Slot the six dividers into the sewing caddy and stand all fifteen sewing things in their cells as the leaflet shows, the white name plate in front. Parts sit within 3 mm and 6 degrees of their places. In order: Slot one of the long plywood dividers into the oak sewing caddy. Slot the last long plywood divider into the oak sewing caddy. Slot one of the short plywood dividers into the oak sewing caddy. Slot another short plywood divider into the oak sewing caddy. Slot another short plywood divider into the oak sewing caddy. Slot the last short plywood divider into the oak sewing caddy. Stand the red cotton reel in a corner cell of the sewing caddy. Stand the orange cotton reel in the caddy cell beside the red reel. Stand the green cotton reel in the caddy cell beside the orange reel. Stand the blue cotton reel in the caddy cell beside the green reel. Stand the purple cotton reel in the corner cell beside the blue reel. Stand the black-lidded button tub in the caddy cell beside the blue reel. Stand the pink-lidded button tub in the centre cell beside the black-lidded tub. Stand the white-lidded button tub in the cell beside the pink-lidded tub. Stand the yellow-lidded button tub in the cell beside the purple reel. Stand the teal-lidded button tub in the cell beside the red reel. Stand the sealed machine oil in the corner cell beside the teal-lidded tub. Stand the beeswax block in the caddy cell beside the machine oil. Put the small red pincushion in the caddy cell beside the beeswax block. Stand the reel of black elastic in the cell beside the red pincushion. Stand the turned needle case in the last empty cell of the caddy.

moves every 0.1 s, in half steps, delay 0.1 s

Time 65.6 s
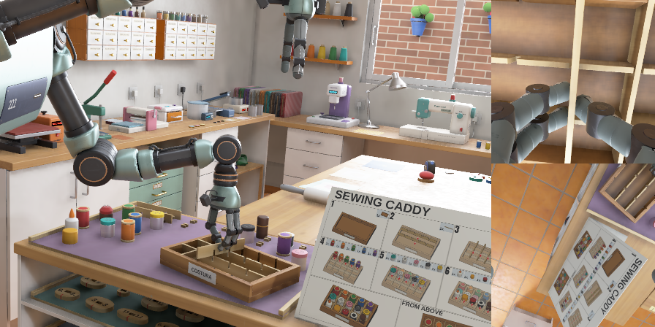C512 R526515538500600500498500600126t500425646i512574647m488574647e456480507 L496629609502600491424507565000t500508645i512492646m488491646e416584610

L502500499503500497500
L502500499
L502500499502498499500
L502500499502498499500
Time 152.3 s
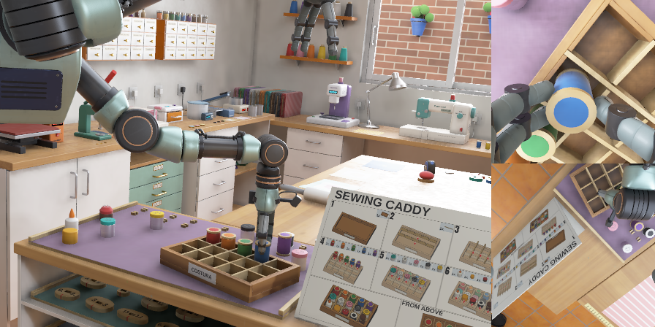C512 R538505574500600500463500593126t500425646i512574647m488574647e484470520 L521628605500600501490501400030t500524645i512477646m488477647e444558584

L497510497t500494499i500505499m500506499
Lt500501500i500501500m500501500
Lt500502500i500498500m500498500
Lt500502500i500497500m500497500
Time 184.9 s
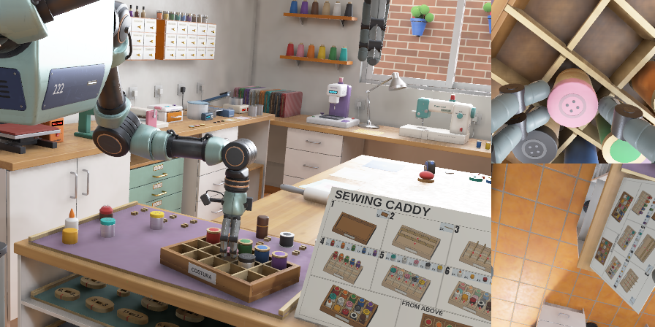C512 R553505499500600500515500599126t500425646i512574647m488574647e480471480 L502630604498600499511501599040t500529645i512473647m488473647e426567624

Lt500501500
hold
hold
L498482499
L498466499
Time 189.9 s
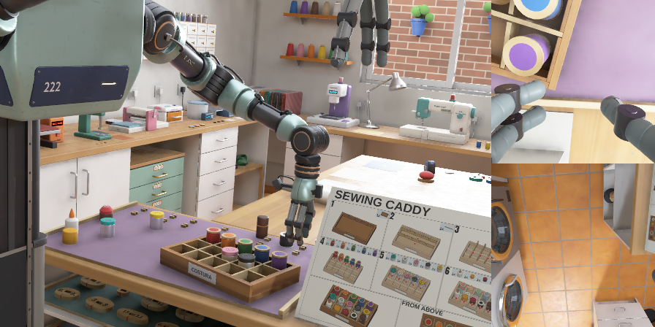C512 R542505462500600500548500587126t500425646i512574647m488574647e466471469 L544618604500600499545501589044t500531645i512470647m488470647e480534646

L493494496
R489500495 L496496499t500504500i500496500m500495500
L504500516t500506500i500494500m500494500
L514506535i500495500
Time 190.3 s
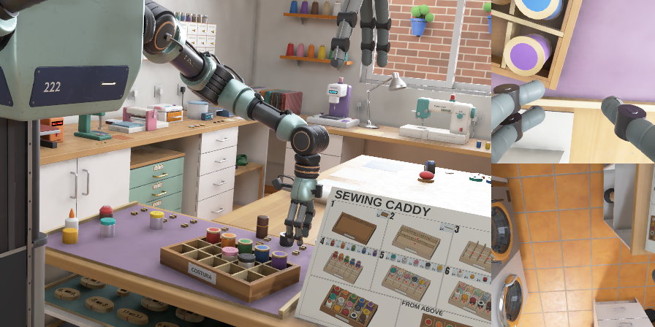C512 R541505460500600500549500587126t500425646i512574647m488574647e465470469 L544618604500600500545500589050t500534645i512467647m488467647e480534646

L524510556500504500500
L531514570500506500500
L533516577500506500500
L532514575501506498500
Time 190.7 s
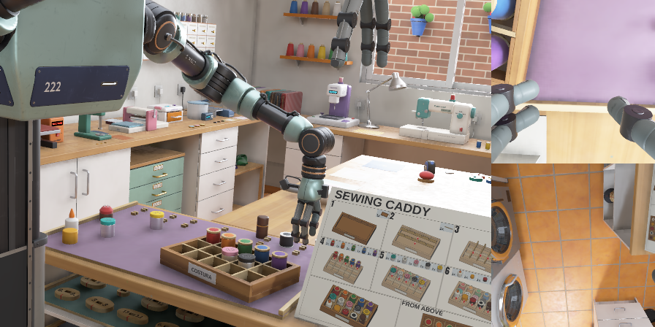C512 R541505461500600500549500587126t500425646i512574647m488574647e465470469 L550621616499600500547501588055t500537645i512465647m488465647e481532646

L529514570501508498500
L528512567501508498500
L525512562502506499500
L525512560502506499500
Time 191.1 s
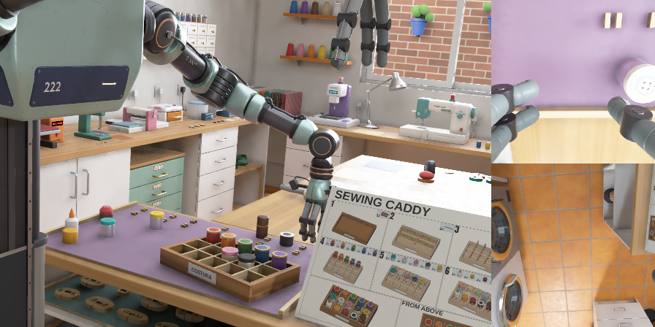C512 R541505461500600500549500587126t500425646i512574647m488574647e465470469 L557625632500600499552501585055t500537645i512465647m488464647e483537643

L525510554
L523508547501504498500
L515506537
L509504529
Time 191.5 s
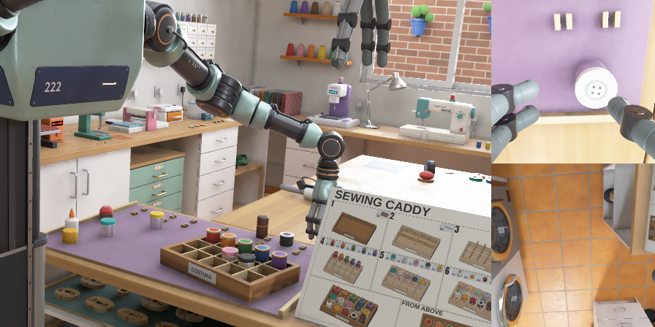C512 R542505461500600500549500587126t500425646i512574647m488574647e465470469 L562627642500600499554501584055t500537645i512465647m488464647e487541638

R492498500 L505502520
L503500513502500501500
hold
hold
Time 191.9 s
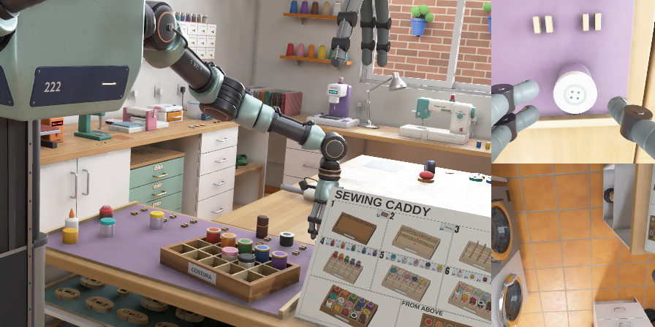C512 R541505461500600500549500587126t500425646i512574647m488574647e465471469 L563628645500600500554500584055t500537645i512465647m488464647e488542636

hold
L496496501
hold
hold
L498506501
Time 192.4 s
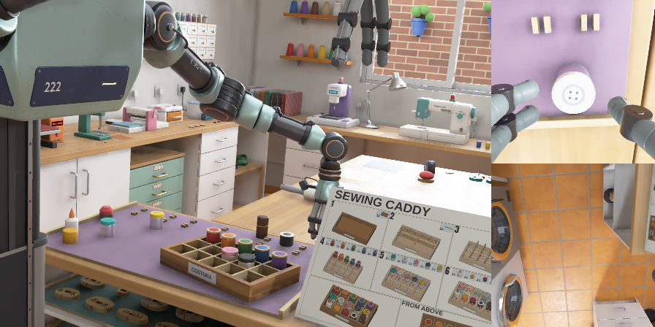C512 R541505461500600500549500587126t500425646i512574647m488574647e466471468 L563628645500600500554500584055t500537645i512465647m488464647e489542636

L499516502t500496500i500504500m500504500
L500522500t500497500i500503500m500503500
L498520499i500503500m500503500
L496514499t500495500i500505500m500505500
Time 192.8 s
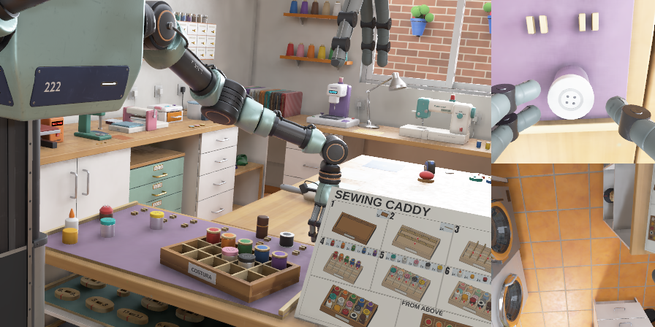C512 R542505461500600500549500587126t500425646i512574647m488574647e466472468 L564631646500600500554500584051t500535645i512467647m488466647e490544633

L494508498i500505500m500505500
L496502499t500495500i500505500m500505500
Lt500495500i500505500m500505500
Lt500495500i500505500m500505500
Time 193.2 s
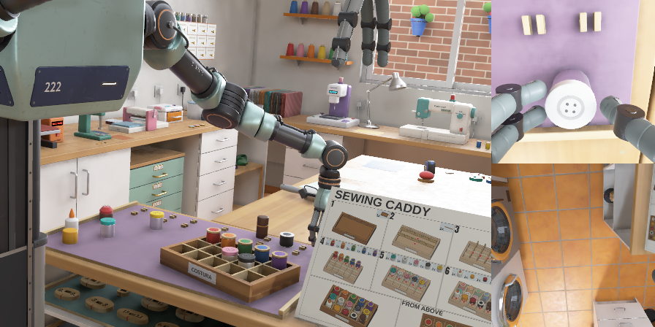C512 R542505461500600500549500587126t500425646i512574647m488574647e466472468 L564634646500600500554500584041t500530645i512472647m488472647e491546631

L496496499t500495500i500505500m500505500
Lt500501500i500502500m500505500
Lt500496499i500503499m500503499
L496494499t500490497i500507498m500506498
L496486499t500485495i500509497m500508497
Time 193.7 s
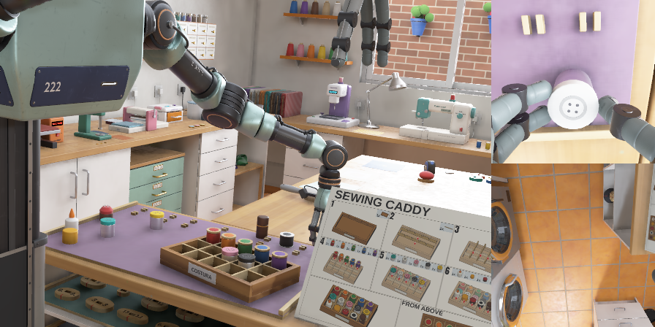C512 R542505461500600500549500587126t500425646i512574647m488574647e466472468 L564634646500600500554500584035t500527645i512475647m488475647e491546631

L499476498t500486496
L507472481i500510497m500510497
L519474460
L535472431
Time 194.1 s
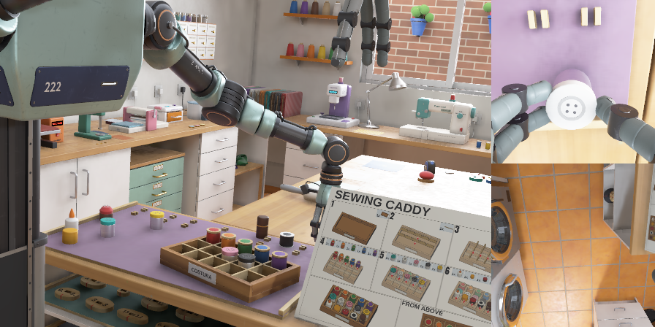C512 R541505461500600500549500587126t500425646i512574647m488574647e466472468 L565630644500600500554500584033t500525645i512475646m488475646e490545633

L546470413
L550468404
L550470406
L546472413
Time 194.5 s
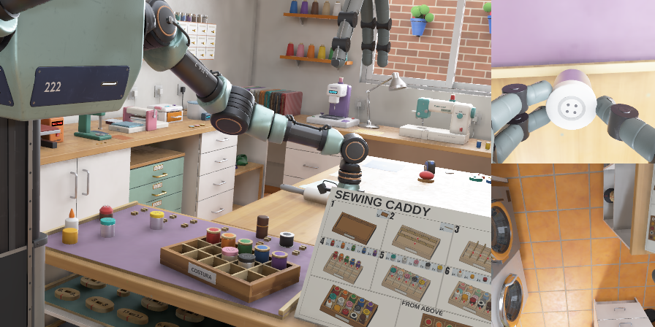C512 R542505461500600500549500587126t500425646i512574647m488574647e466472468 L575625627500600500554500584033t500525645i512476646m488475646e496548624

L545472417
L538476427
L528480441
L517486459
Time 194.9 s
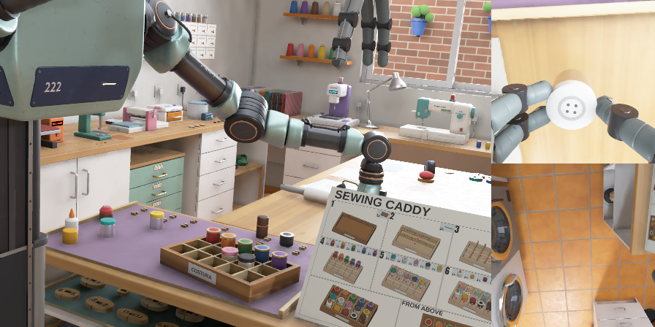C512 R542505461500600500549500587126t500425646i512574647m488574647e466472468 L585620609500600500554500584033t500525645i512476646m488475646e506549609

L511488474
L503494488
hold
L496496499
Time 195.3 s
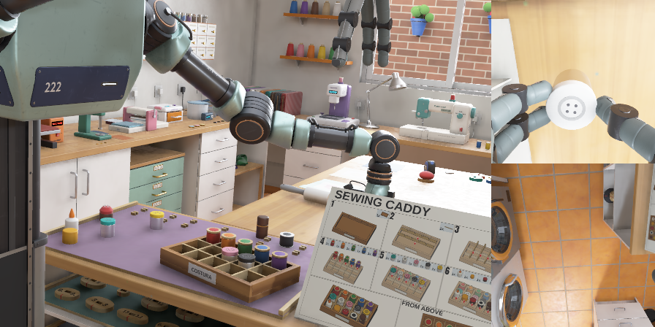C512 R542505461500600500549500587126t500425646i512574647m488574647e466472468 L587619606500600500554500584033t500525645i512476646m488475646e507549606

hold
B500500501
B499498506
B498494517
B496489530
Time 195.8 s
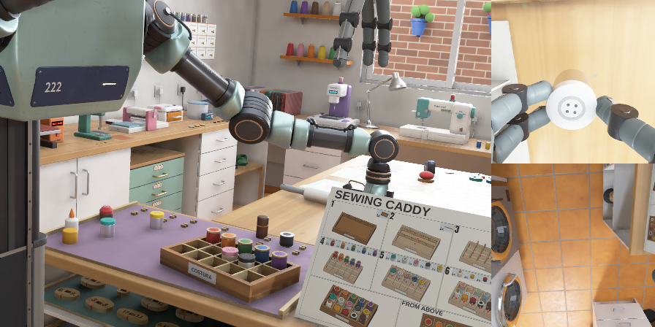C512 R542505462500600500548500588126t500425646i512574647m488574647e466472469 L586619607500600500553500585033t500525645i512476646m488475646e507549606

B495484543
B494480553
B493477562
B493474570
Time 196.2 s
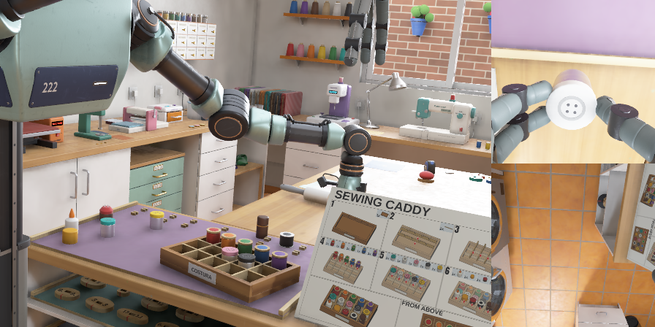C512 R546505476500600500536500593126t500425646i512574647m488574647e469472472 L570619625500600500542500591033t500525645i512476646m488475646e494549613

B492472576
B492471579
B492470582
B492471580
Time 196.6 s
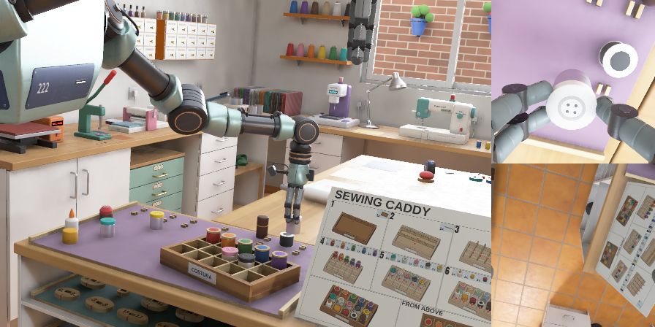C512 R547505502500600500512500599126t500425646i512574647m488574647e474472480 L534619653500600500518500598033t500525645i512476646m488475646e460549623

B492471579
B492473574
B493476567
B494479559
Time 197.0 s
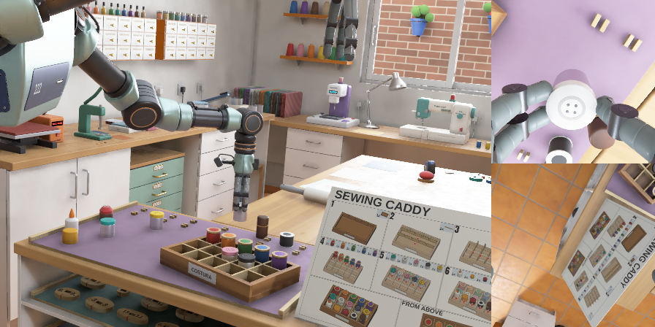C512 R543505522500600500493500600126t500425646i512574647m488574647e476472486 L502619668500600500499500600033t500525645i512476646m488475646e439549624

B495482548
B496486537
B497491525
B498496512
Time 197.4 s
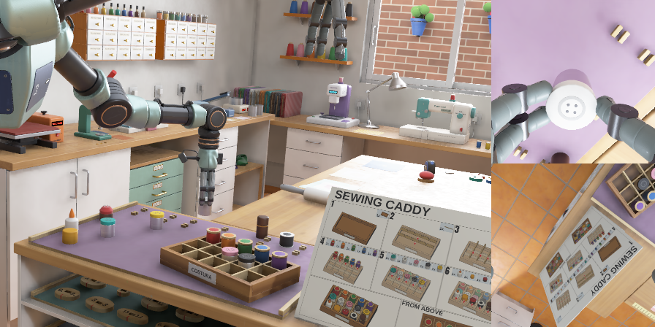C512 R539505535500600500480500598126t500425646i512574647m488574647e477472491 L479619674500600500486500599033t500525645i512476646m488475646e420549623

hold
hold
hold
hold
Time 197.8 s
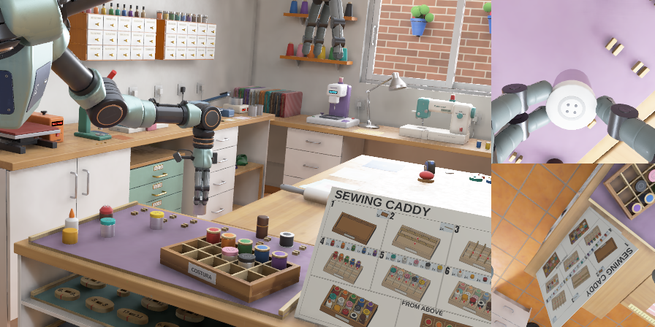C512 R539505536500600500479500598126t500425646i512574647m488574647e477472492 L477619675500600500485500599033t500525645i512476646m488475646e417549622

hold
hold
hold
hold
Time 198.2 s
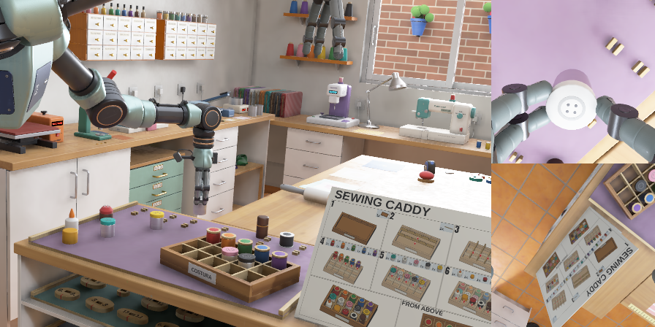C512 R539505536500600500479500598126t500425646i512574647m488574647e477472492 L477619675500600500485500599033t500525645i512476646m488475646e417549622

hold
L506494485
L514492469
L527488445500504500500
L536484427500508500500
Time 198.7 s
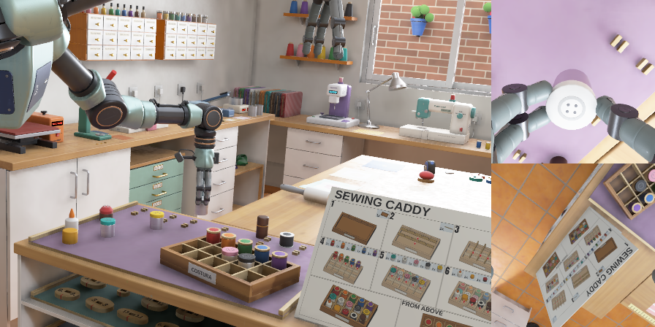C512 R539505536500600500479500598126t500425646i512574647m488574647e477472492 L479618673500600500485500599033t500525645i512476646m488475646e417550621

L544480412500512500500
L544478404500514500500
L541478399500514500500
L533478397500514500500
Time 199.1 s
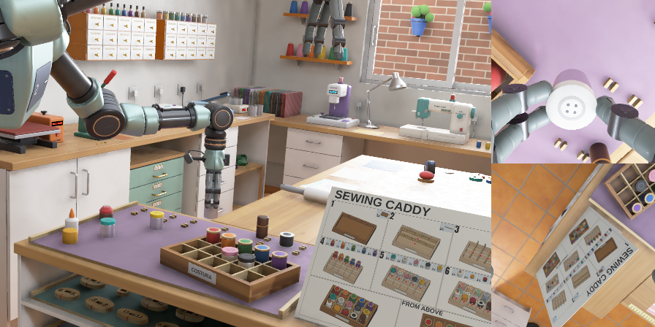C512 R539505536500600500479500598126t500425646i512574647m488574647e477472492 L487615656500600500493500600033t500525645i512476646m488475646e418556616

L524480395498516499500
L515480396498516499500
L504482400500514500500
L494488403500512500500
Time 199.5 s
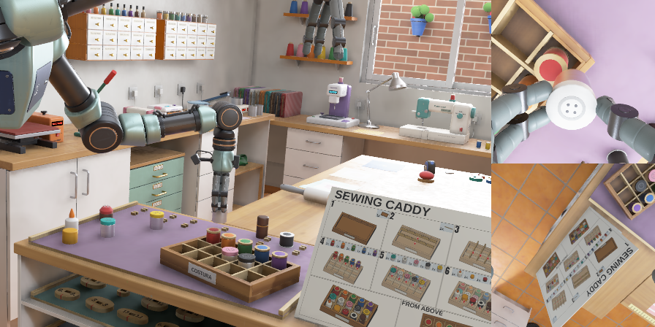C512 R539505536500600500479500598126t500425646i512574647m488574647e477472492 L493611633500600500505500600033t500525645i512476646m488475646e418564604

L489502410
L488518418498506501500
L493534442
L495546464
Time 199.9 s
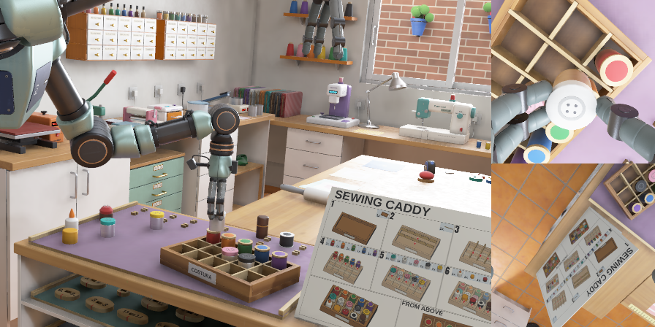C512 R539505536500600500479500598126t500425646i512574647m488574647e477472492 L492612617500600500510500600033t500525645i512476646m488475646e416570597

L496542484
L497528495
L499512498
hold
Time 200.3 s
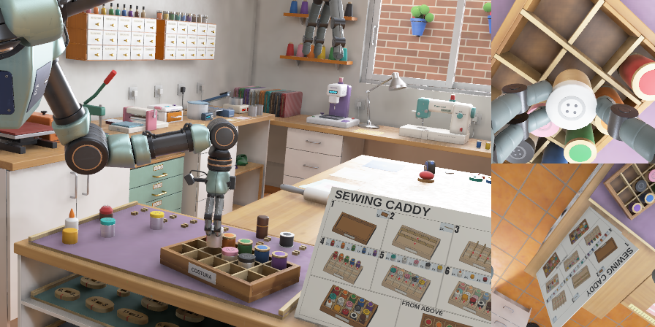C512 R539505536500600500479500598126t500425646i512574647m488574647e477472492 L491621613500600500510501599033t500525645i512476646m488475646e415572592

hold
L497512497
L497526497502500501500
L497534497
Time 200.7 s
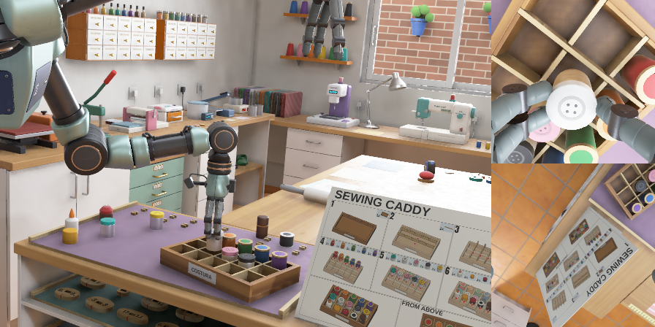C512 R539505536500600500479500598126t500425646i512574647m488574647e477472492 L491623613500600500510500599033t500525645i512476646m488475646e415572592

L498530499
L498524499
L499514498t500491497i500508498m500508498
Lt500497499i500503499m500503499
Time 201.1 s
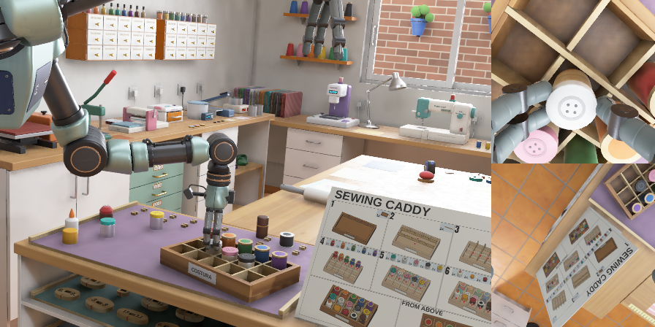C512 R539505536500600500479500598126t500425646i512574647m488574647e477472492 L491629613499600500510500599033t500525645i512476646m488475646e415573590

L497500497t500501500i500499500m500499500
Lt500502500i500498500m500498500
Lt500503500i500496500m500496500
hold
Lt500502500
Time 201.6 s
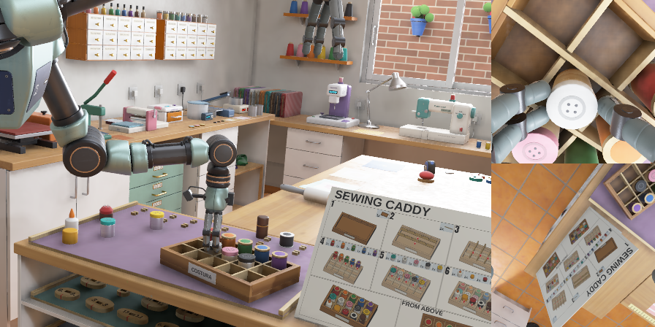C512 R539505536500600500479500598126t500425646i512574647m488574647e477472492 L491630613499600500510500599041t500529645i512472646m488471646e415573590

Li500498500m500498500
Lt500501500
hold
Lt500501500
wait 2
L499480498
L498462501
L490446514
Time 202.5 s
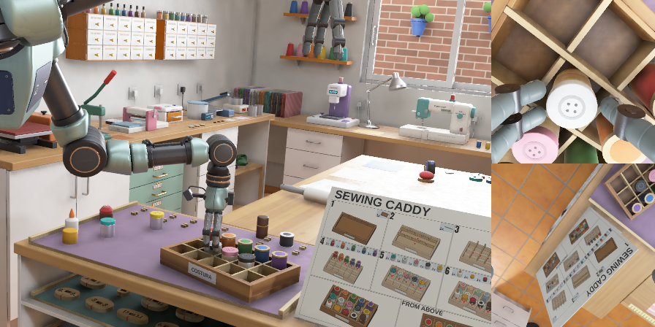C512 R539505536500600500479500598126t500425646i512574647m488574647e477472492 L491628613499600500511500599044t500531645i512470646m488470646e414573591

L478444529t500505500i500495500m500495500
L462458550t500506500i500494500m500494500
L449474569500498500500
L441494582
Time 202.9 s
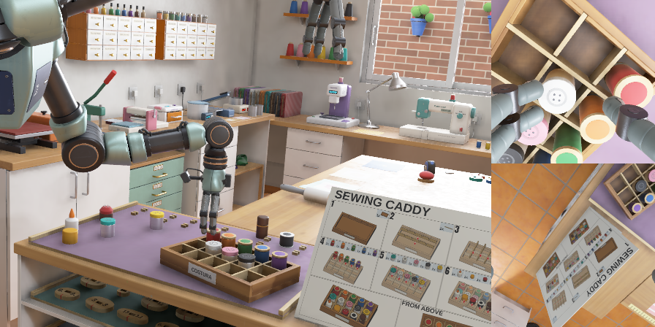C512 R539505536500600500479500598126t500425646i512574647m488574647e477472492 L487619619500600501510499599050t500534645i512467646m488467646e411571597

L440506587500498500500
L436514593500498500500
L436514593500496500500
L434514592
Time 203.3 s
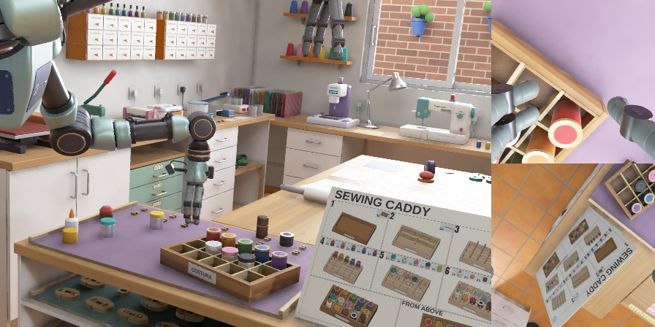C512 R538505536500600500479500598126t500425646i512574647m488574647e477472492 L475620637499600500509500600055t500537645i512465646m488464646e399564612

L432516594501496498500
L434516592
L434516594501498498500
L434514592
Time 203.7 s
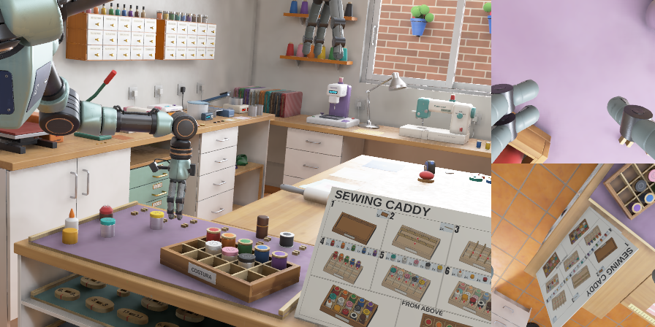C512 R539505536500600500479500598126t500425646i512574647m488574647e477472492 L462624656500600500507500600055t500537645i512465646m488464646e390555623

L438514587502498501500
L450510572502498501500
L460508556
L472504534
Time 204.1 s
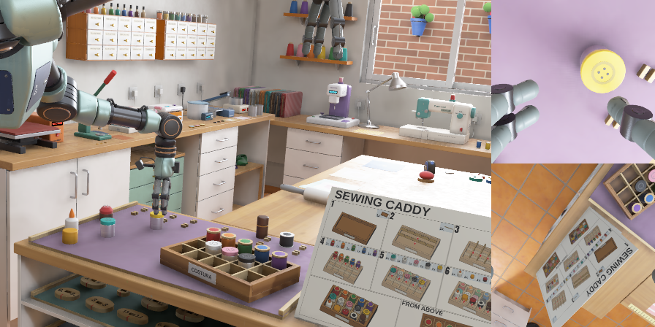C512 R539505536500600500479500598126t500425646i512574647m488574647e477472492 L449627676500600500505500600055t500537645i512465646m488464646e388548629

L482500520
L490498508
hold
hold
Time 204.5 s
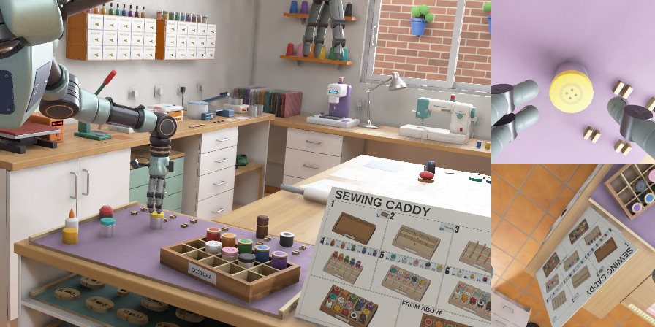C512 R539505536500600500479500598126t500425646i512574647m488574647e477472492 L446628680500600500505500600055t500537645i512465646m488464646e388547629

L499496498
L499498498
L499506498
L499516496t500496500i500504500m500504500
L499520496t500497500i500502500m500502500
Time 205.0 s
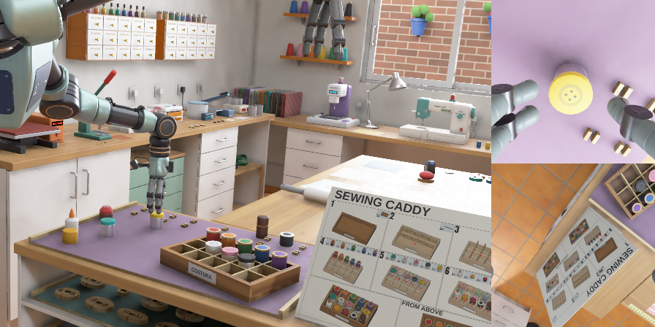C512 R539505536500600500479500598126t500425646i512574647m488574647e477472492 L446629680500600500505499600055t500537645i512465646m488464646e388548629

L499518496i500503500m500503500
L499514498t500496500i500505500m500505500
L499508498t500496500
Lt500496500i500505500m500505500
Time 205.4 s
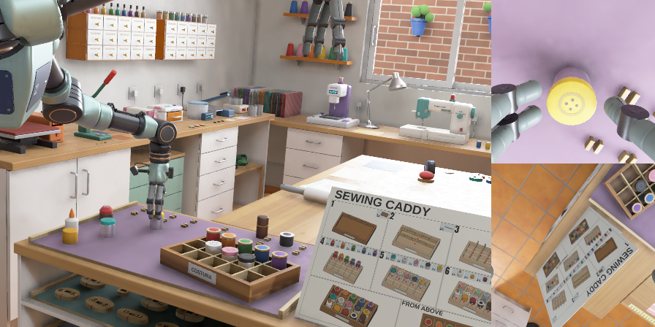C512 R539505536500600500479500598126t500425646i512574647m488574647e477472492 L446633680500600500505500600047t500533645i512469646m488469646e391550627

Lt500496500i500505500m500505500
Lt500496500i500505500m500505500
Lt500496500i500505500m500505500
Lt500496500i500505500m500505500
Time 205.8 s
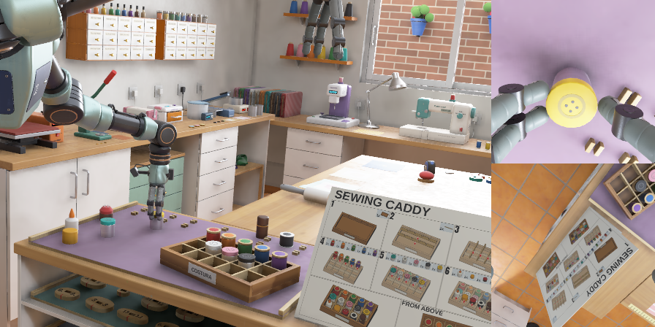C512 R539505536500600500479500598126t500425646i512574647m488574647e477472492 L446634680500600501505499600038t500528645i512474646m488474646e391550627

Lt500501500i500499500m500505500
Lt500497499i500502499m500502499
Lt500491498i500506498m500505498
Lt500487497i500509498m500507498
Lt500491498i500507499m500506499
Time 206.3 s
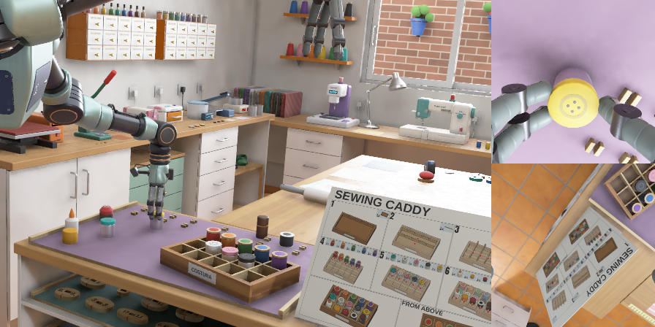C512 R539505536500600500479500598126t500425646i512574647m488574647e477472492 L446634680500600501505499600034t500527645i512475646m488476646e391550627

Lt500491497i500508498m500507498
hold
hold
L498486499t500490497
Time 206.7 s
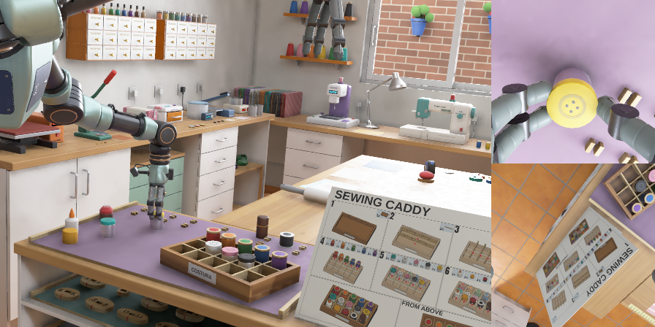C512 R539505536500600500479500598126t500425646i512574647m488574647e477472492 L446634680500600501505499600033t500526645i512476646m488476646e391550627

L499472498i500508498m500507498
L501456496m500508498
L507444489t500489497i500509498
L523436475
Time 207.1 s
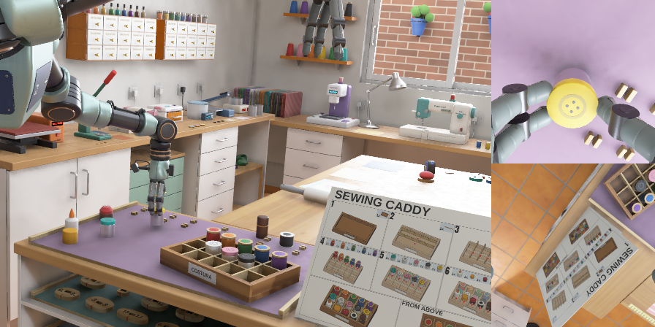C512 R539505536500600500479500598126t500425646i512574647m488574647e477472492 L447630680500600501505499600033t500526645i512476646m488476646e389548628

L542434459
L560444444498498499500
L574456433t500488497i500510498m500509498
L579472428i500510497
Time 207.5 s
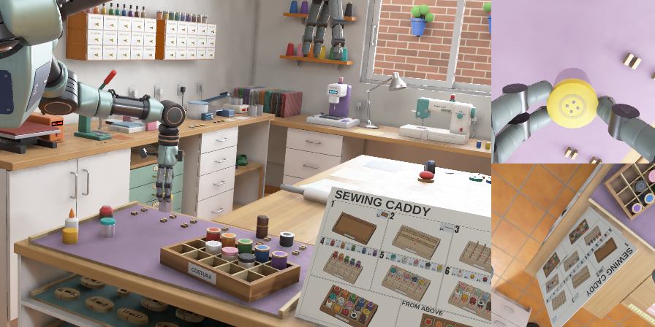C512 R538505536500600500479500598126t500425646i512574647m488574647e477472492 L455617673500600501505499600033t500526645i512476646m488476646e388546630

L582480424
L582486424
L581488422500498500500
L579490420
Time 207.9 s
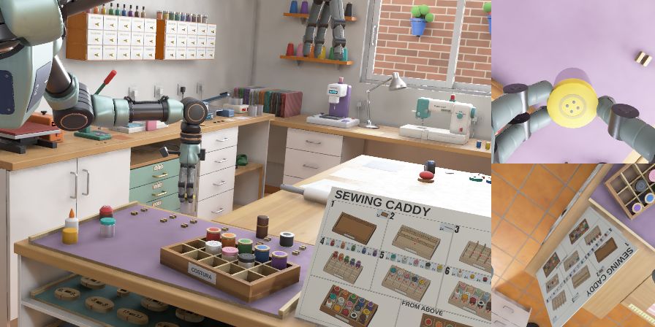C512 R539505536500600500479500598126t500425646i512574647m488574647e477472492 L474613657500600500504500600033t500526645i512476646m488477646e403556621

L576490417
L574490414
L568490415
L565490412500498500500
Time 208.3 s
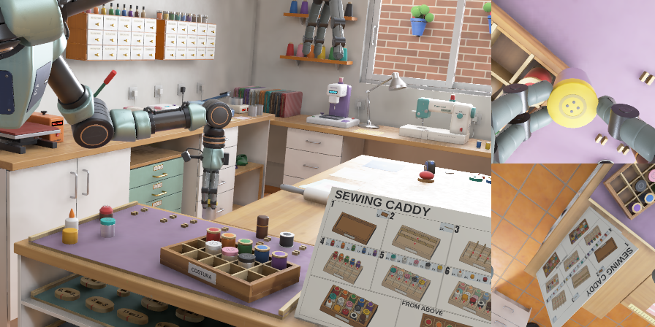C512 R539505536500600500479500598126t500425646i512574647m488574647e477472492 L488612642500600500504500600033t500526645i512476646m488477646e414561612

L563490409
L560490406
L557492401
L554492398500498500500
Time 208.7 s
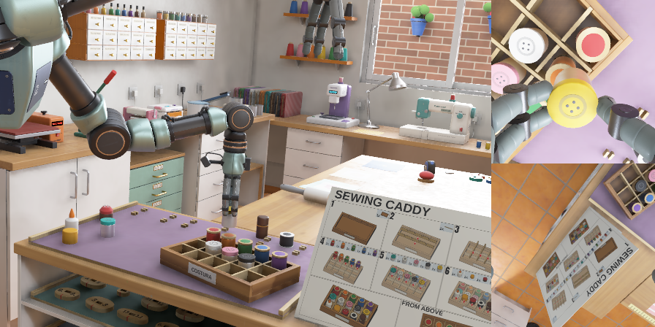C512 R539505536500600500479500598126t500425646i512574647m488574647e477472492 L503610622500600500503500600033t500526645i512476646m488477646e429564594

L551492402
L551496402
L551504402
L548516405
